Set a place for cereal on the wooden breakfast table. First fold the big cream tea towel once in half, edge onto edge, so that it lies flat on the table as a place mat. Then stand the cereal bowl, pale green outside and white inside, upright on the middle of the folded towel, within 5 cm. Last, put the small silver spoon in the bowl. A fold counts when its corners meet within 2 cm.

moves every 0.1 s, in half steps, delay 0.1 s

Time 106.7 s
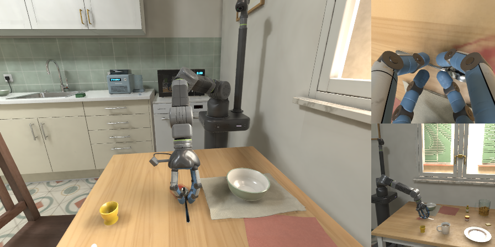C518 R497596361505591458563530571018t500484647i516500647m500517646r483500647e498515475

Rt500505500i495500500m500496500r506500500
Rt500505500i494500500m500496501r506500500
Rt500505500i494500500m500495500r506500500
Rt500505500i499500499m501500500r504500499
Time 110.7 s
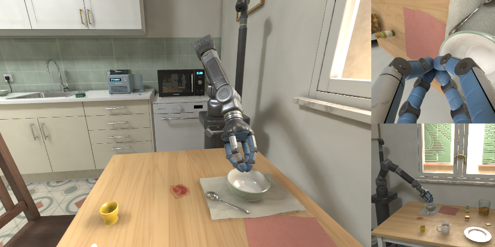C518 R543572364507569428565551556005t500491646i509500647m501512646r493502647e525477483

R524518504496500499500
R522528503494500499500m499495498
R516536501492500499500t500503498
R510540500
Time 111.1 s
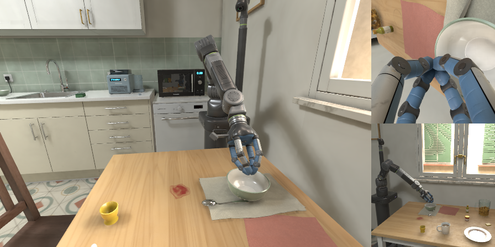C518 R547575365507568427565552555005t500491647i509500647m501512646r493501647e524478482

R506540499494500499500r505500498
R502540498494500499500
R500538500
R500526500
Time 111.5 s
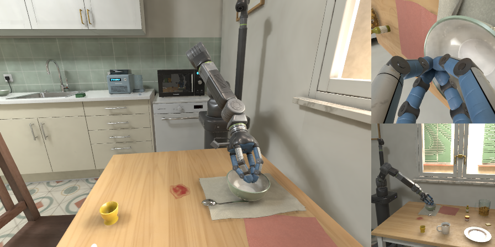C518 R548582364508565424565554553005t500491646i509500647m501512646r493501647e514487480

R500512500r505501497
R500504500498500500500i494500497
hold
R500500500
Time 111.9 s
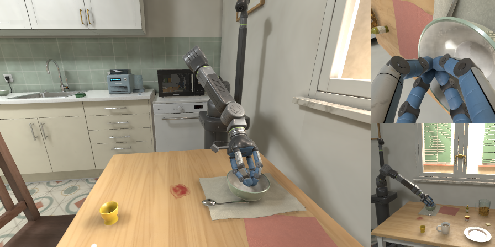C518 R548585364508564424566554552005t500491646i508500647m501512646r493501647e510491479

hold
Re492506501
Re477518502
Re463532504
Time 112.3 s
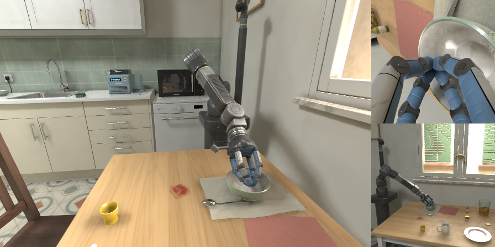C518 R548585364508564424566555552005t500491646i508500647m501512646r493501647e510491479

Re457540505
Re452546507
Re452552507
Rm500496498e452556507
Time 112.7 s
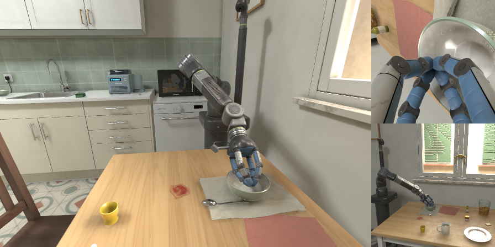C518 R548585364508564424565554552005t500491646i508500647m501512646r493501647e501499480

Rt500502499e454562507
R500498500502498500500i495500498r504500498e460556508
R498476498505496505500t500495500i503500499m500503499r496500500e487512506
R497454493513492510500t500482500i517500500m500515500r480500501e514468504
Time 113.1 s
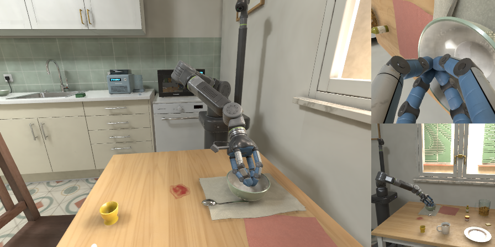C518 R548585364508565424565554553006t500490646i509500647m501512646r493501647e495507481

R486440486518486517500t500478500i526500500m500523500r472501500e528450500
R475440480525482520500t500479500i524500501m500521501r475500500e527462494
R456452469528478525500e521494483
R436474457534476528500i506500500m499505500e519528467
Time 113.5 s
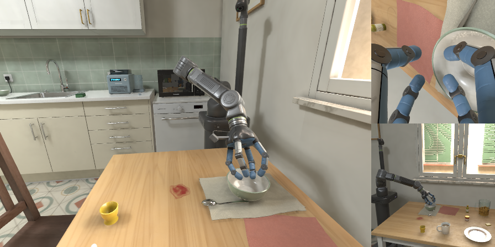C518 R543574361506575434553553566054t500465646i534500647m501534647r466501647e499501481

R419496451538472530500t500499500r498499500
R413510450538472530500
R416516452536472528500
R428532458532476527500t500501500r501499500
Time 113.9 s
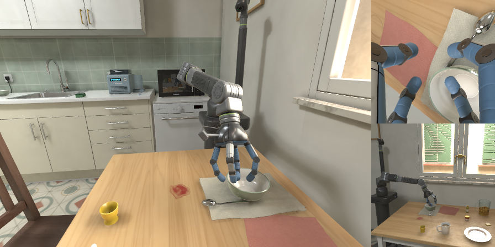C518 R531575354502587450536546581056t500463646i536500647m500536646r464501647e503508474

R445546467528480525500
R467558481521484520500
R483554491514490514500
R494538497
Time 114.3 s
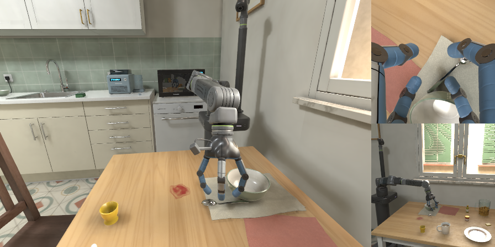C518 R522584350495594466519535592055t500464646i536500647m500536646r465500647e516520462

hold
hold
R498500500500500500500
hold
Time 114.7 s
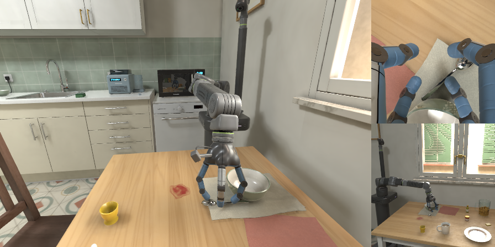C518 R522586350494594467518534592055t500464646i536500647m500536646r465500647e517521461

hold
R500504500
R500516500
R500528500
